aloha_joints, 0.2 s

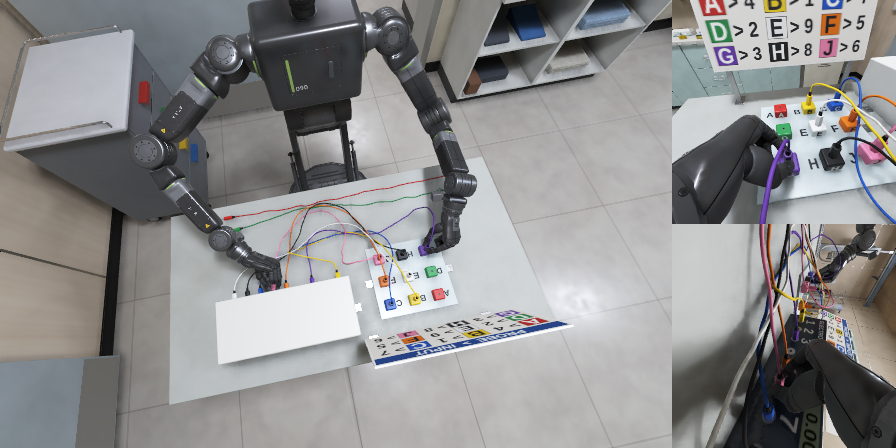R joints 61 56 -93 83 -2 10 4, 572 -256 48, 84 1 -55, 0 100 0, 0, tips 18 36 123, 16 57 125, 7 45 63, -10 43 56, -22 42 51. L joints 19 31 -10 89 50 -56 26, 540 259 53, 11 -54 -83, -98 -17 -2, 0, tips 16 -37 123, 17 -58 126, 7 -45 64, -10 -43 57, -22 -41 52. Torso joints 352. Base. Camera 770 -47 1003, -36 3 -93, 19 98 -5
[0.331, 0.549, -0.170, 1.562, 0.867, -0.982, 0.461, 0.00, 0.016, -0.037, 0.123, 0.017, -0.058, 0.126, 0.007, -0.045, 0.064, -0.010, -0.043, 0.057, -0.022, -0.041, 0.052, 1.073, 0.974, -1.628, 1.456, -0.031, 0.169, 0.074, 0.00, 0.018, 0.036, 0.123, 0.016, 0.057, 0.125, 0.007, 0.045, 0.063, -0.010, 0.043, 0.056, -0.022, 0.042, 0.051, 0.352, 0.000, 0.000, 0.000]

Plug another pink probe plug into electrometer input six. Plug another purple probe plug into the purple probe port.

[0.325, 0.539, -0.181, 1.524, 0.867, -0.964, 0.438, 0.00, 0.020, -0.073, 0.103, 0.024, -0.020, 0.102, 0.007, -0.045, 0.062, -0.010, -0.043, 0.056, -0.022, -0.042, 0.051, 1.095, 0.943, -1.636, 1.399, -0.031, 0.186, 0.083, 0.00, 0.020, 0.074, 0.103, 0.024, 0.020, 0.102, 0.007, 0.045, 0.062, -0.010, 0.043, 0.056, -0.022, 0.041, 0.051, 0.351, 0.000, 0.000, 0.001]
